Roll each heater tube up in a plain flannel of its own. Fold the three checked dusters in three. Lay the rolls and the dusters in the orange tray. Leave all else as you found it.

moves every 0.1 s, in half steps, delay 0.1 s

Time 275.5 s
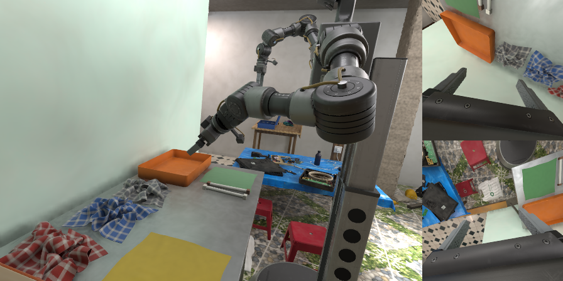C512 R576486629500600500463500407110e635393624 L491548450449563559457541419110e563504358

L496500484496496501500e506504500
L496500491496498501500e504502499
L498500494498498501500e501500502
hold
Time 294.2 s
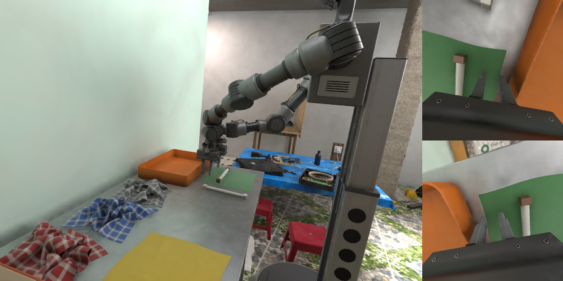C512 R513609566499600500595501469026e589536560 L501609530500600500405500531026e533504491

Le515506511
hold
hold
R500502500 L500504500
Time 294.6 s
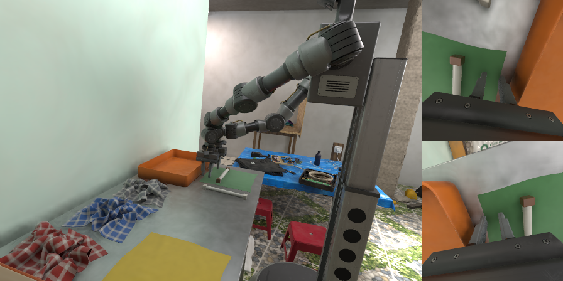C512 R513610566500600500595500469026e588535560 L501610530500600500405500531026e535505493

R500506500 L502506499
R500508500 L504506500
R502508499 L502508499e499502498
R502506499 L502508499e499502498
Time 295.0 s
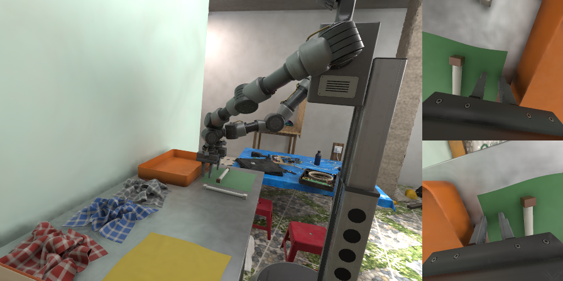C512 R513612566500600500595500469026e588535560 L502611530500600500405500531026e537506493

R502506499 L501506497
hold
hold
hold
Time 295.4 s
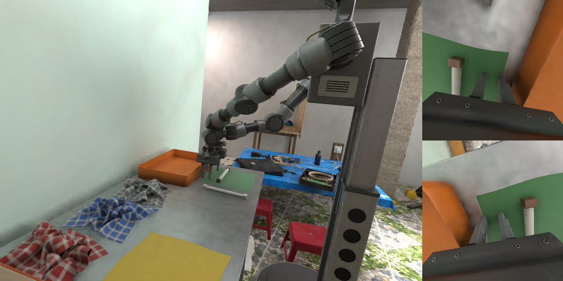C512 R514612565500600500595500469026e588535560 L502612530500600500405500531026e537506493

L502502499
R500502500
R500504500 L500502500
L500502500
hold
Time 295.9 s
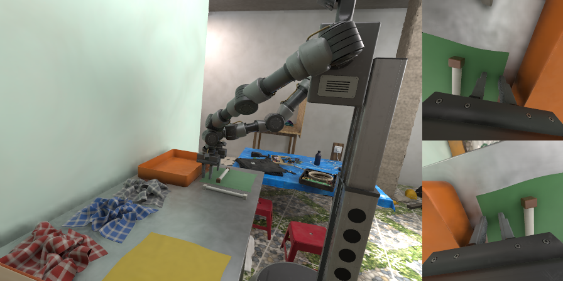C512 R513612565500600500595500469026e588535560 L502613530500600500405500531026e538506493

hold
hold
R500504500500500500496 L500502500500500500495
R502504499
hold
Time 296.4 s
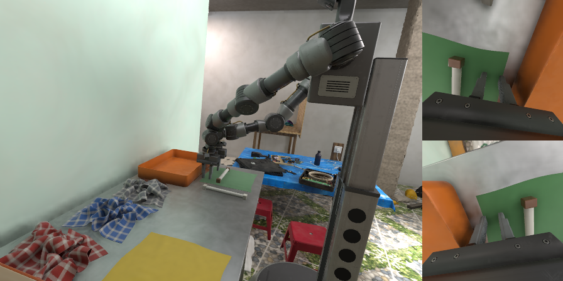C512 R513612565500600500595501469022e588535560 L502613530500600500405500531022e538506493

hold
R502504499499500498496 L502502499500500500497
hold
R504504499500500500496 L504502499500500500496
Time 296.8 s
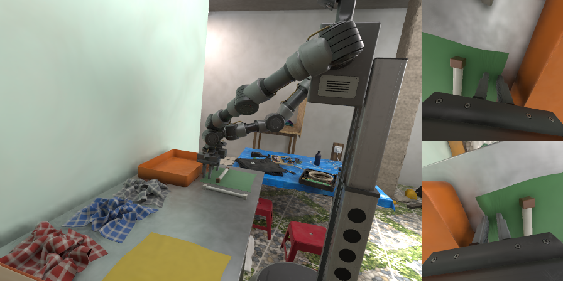C512 R514612565500600500595500469018e588535560 L502613530500600500405500531019e537506493

R506504498 L506502498
R506504500500500500496 L505502496500500500496
R506504500 L506502498
R506504500499500498497 L504502499499500498497
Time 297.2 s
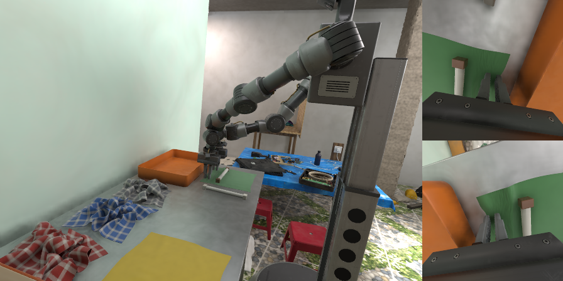C512 R514612565499600500595501469011e589536560 L503613530500600500405500531012e534505491

R506504500 L506502498
R506504500500500500497 L506502498500500500497
R506504500 L504502499
R506504498500500500507 L504502499500500500507
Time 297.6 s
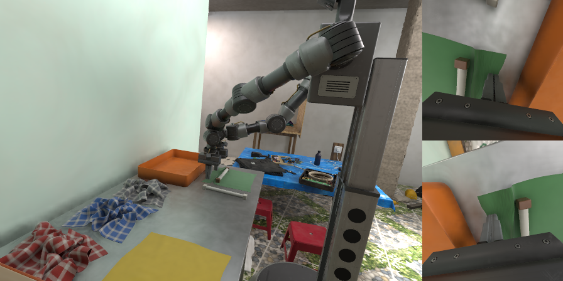C512 R515612565499600500595501469000e591537559 L504613529500600500405500531000e533505490

hold
hold
hold
R500500500 L500500500
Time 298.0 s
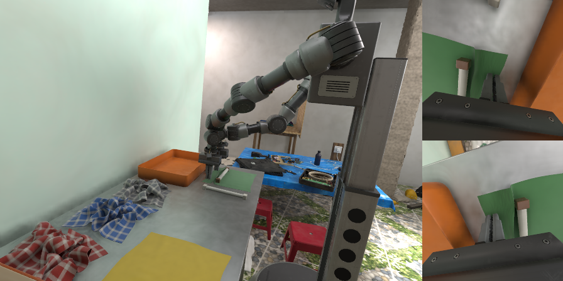C512 R516612565499600500595501469004e591537559 L504613529500600500405500531004e532505490

hold
hold
hold
hold
R498502501 L500502500
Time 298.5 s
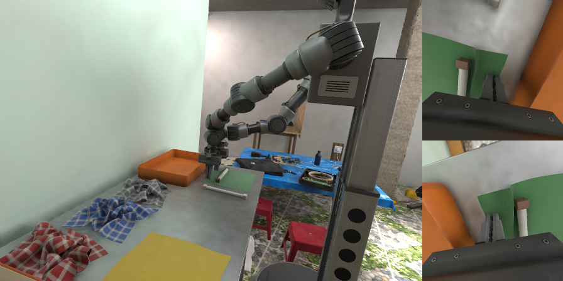C512 R516612564500600500595500469004e591537559 L504613529500600500405500531004e532505489

R498504501
L498502501
R499504503
R495504504 L494504500
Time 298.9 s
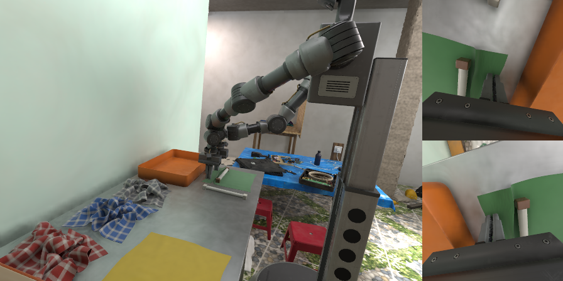C512 R516612565499600500595501469004e591537559 L504613529500600500405500531004e533505490

R491504504 L490504502
R486504503 L486504502
R484504504 L484504504
R487504505 L486502508
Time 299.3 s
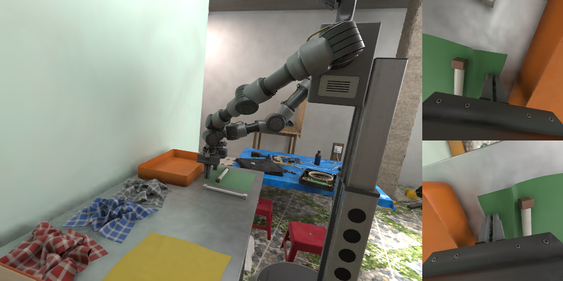C512 R513612566499600500595501469004e587535560 L502613530500600500405500531004e539507494

R489504504 L490502506
R492502501 L493502503
R496502500 L494500502
R497498499 L497496499e481486495
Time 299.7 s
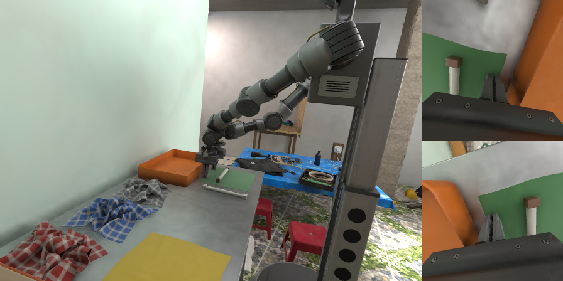C512 R512612566500600500595500469004e586533560 L500613530500600500405500531004e540508495

R500492500500500500505 L500492500500500500505e470478490
R502492499 L500492500e473480492
R504494499500500500510 L504494500500500500514e483486494
R506496498 L507496497e484490492
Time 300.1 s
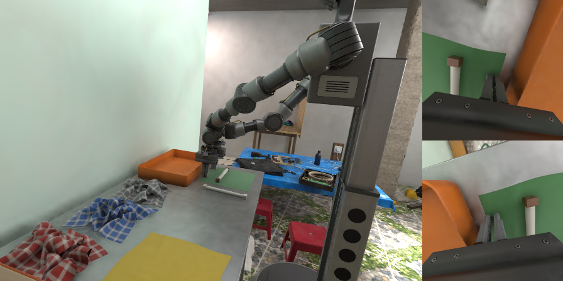C512 R512611566500600500595500469018e587534560 L500611530500600500405500531018e535504493

R509498496500500500510 L509496496500500500510e482492488
R511500496 L511498496e481494486
R511500496500500500509 L511500496500500500509e483494485
R512500497 L511500496e486494486
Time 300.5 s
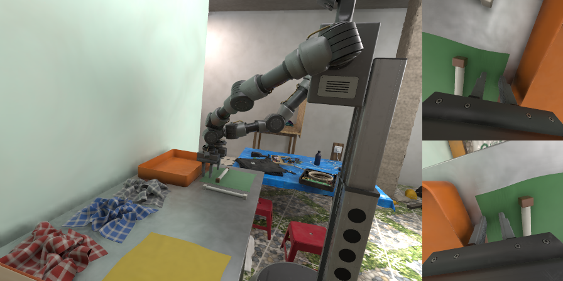C512 R514611565500600500595500469035e589536560 L502611530500600500405500531035e532503491

R512500497500500500509 L512500497500500500509
R510500498 L509500496
hold
R502500499 L502498499
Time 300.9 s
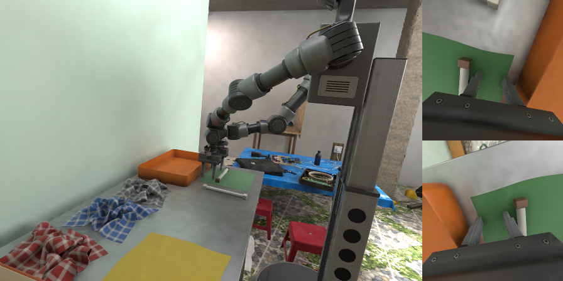C512 R516611565500600500595500469046e592538559 L504611529500600500405500531046e529502488

hold
hold
hold
R502500499 L502502499
R502502499 L502504499
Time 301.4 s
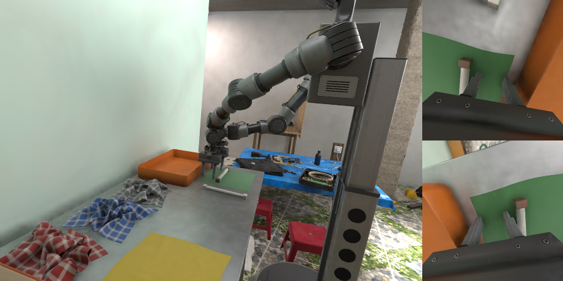C512 R516611565500600500595500469046e592538559 L504611529500600500405500531046e529502488

R502506499 L502506499
R502508499 L502506499
R502508499 L503508501
R502506499 L504508500
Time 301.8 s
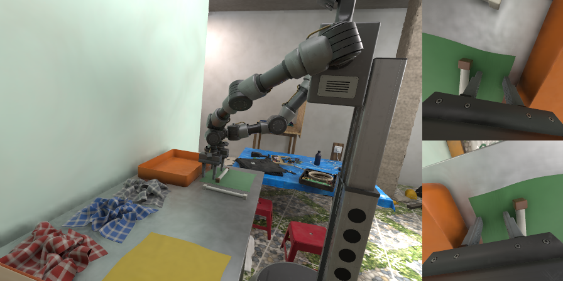C512 R516612565500600500595500469046e592538559 L505612529500600500405500531046e530503489

R502506499 L504506499
L502506499
hold
hold
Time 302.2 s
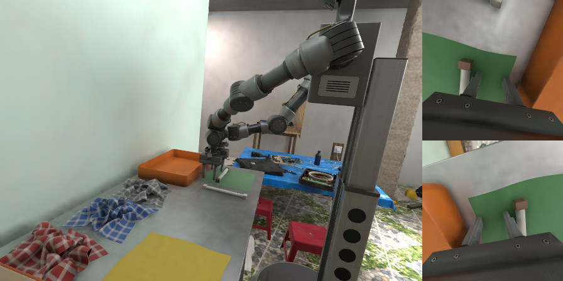C512 R516612564499600500595501469046e592538559 L505613529500600500405500531046e531503489

R502508499500500500496 L500506500500500500496
hold
hold
hold
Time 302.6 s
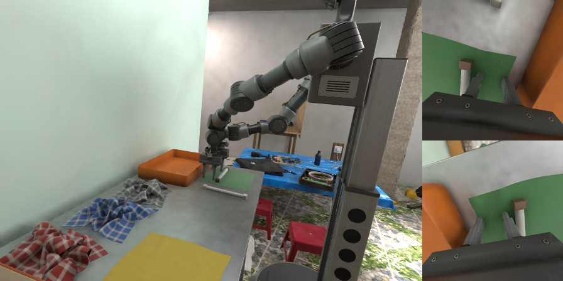C512 R517612564499600500595501469042e592538559 L505613529500600500405500531042e531503489

R501508502500500500496 L500506500500500500496
hold
R501508502500500500496 L500506500500500500496
hold
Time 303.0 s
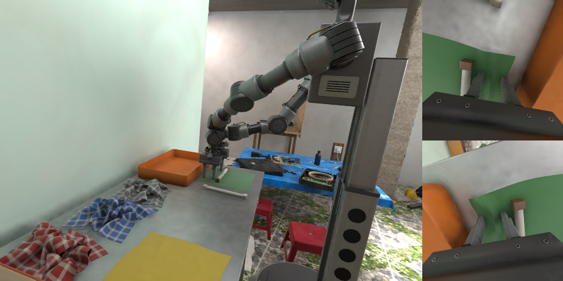C512 R517612564499600500595501469034e592538559 L505613529500600500405500531034e531503489

R500508500500500500496 L499506498500500500495
hold
hold
hold
R503508501500500500495 L499506498500500500496
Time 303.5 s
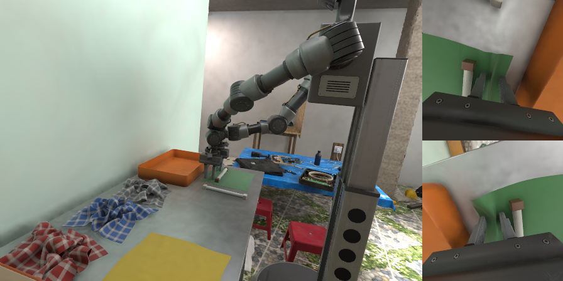C512 R517612564499600500595501469030e592538559 L505613529500600500405500531029e531503489

hold
hold
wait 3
R500508500499500498495 L500506500500500500495
R502508499
